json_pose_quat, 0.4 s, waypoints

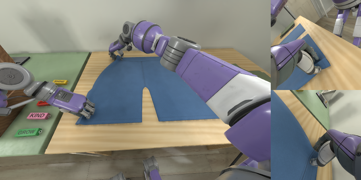R 756 -122 17, 26 -10 -96, 46 89 3, 31, tips 14 21 125, 21 66 126, 4 67 125, -12 68 122. L 406 115 16, 0 -1 -100, 46 89 -1, 23, tips 15 -28 125, 21 -66 126, 4 -66 125, -12 -64 122. Base. Head -22 52. Camera 187 -28 377, 57 -23 -79, -37 -93 0
{"right": {"position": [0.756, -0.122, 0.017], "rotation": [0.139, 0.236, 0.962, -0.018], "gripper": 0.031, "thumb": [0.014, 0.021, 0.125], "index": [0.021, 0.066, 0.126], "middle": [0.004, 0.067, 0.125], "ring": [-0.012, 0.068, 0.122]}, "left": {"position": [0.406, 0.115, 0.016], "rotation": [0.003, 0.238, 0.971, -0.007], "gripper": 0.023, "thumb": [0.015, -0.028, 0.125], "index": [0.021, -0.066, 0.126], "middle": [0.004, -0.066, 0.125], "ring": [-0.012, -0.064, 0.122]}, "base": [0.000, 0.000, 0.000], "head": [-0.384, 0.907]}

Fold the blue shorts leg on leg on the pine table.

{"right": {"position": [0.754, -0.127, 0.013], "rotation": [0.138, 0.236, 0.962, -0.016], "gripper": 0.013, "thumb": [0.015, 0.030, 0.125], "index": [0.021, 0.054, 0.125], "middle": [0.004, 0.059, 0.126], "ring": [-0.012, 0.060, 0.122]}, "left": {"position": [0.405, 0.113, 0.013], "rotation": [0.003, 0.238, 0.971, -0.003], "gripper": 0.008, "thumb": [0.015, -0.037, 0.125], "index": [0.021, -0.061, 0.125], "middle": [0.004, -0.057, 0.126], "ring": [-0.012, -0.056, 0.122]}}
